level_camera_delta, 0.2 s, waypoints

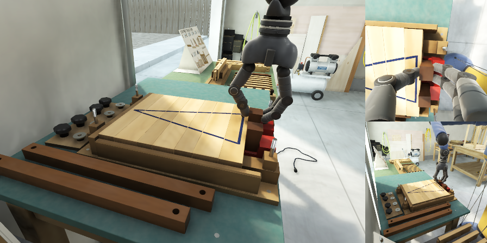R 183 218 473, -3 100 1, 95 3 -31, 25, tips 0 -24 175, 15 24 177, -15 24 177. Base. Camera 310, 0 46 89, 100 -1 0

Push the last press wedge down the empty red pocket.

R499501501500500500485t500505498i500495499m500496499
